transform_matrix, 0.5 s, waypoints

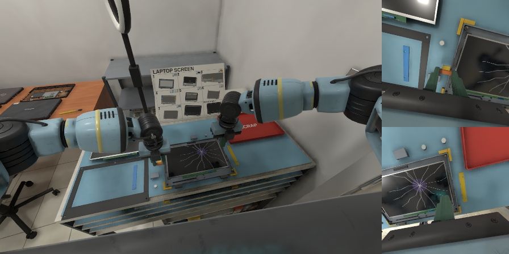R 469 -201 97, 1 -1 -100, 7 -100 1, 0. L 444 77 53, 0 1 -100, 6 -100 -1, 29. Base. Head -8 45. Camera 101 -11 589, 70 -10 -71, -14 -99 0
right matrix: 0.998 0.068 0.010 0.469 0.069 -0.998 -0.008 -0.201 0.010 0.009 -1.000 0.097; gripper: 0.000
left matrix: 0.998 0.065 0.000 0.444 0.065 -0.998 0.013 0.077 0.001 -0.013 -1.000 0.053; gripper: 0.029
base: 0.000 0.000 0.000
head: -0.141 0.784

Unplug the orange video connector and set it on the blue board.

right matrix: 0.998 0.068 0.012 0.469 0.068 -0.998 0.001 -0.202 0.012 0.000 -1.000 0.096
left matrix: 0.998 0.067 -0.001 0.452 0.067 -0.998 0.016 0.098 0.000 -0.016 -1.000 0.023; gripper: 0.000
head: -0.143 0.785
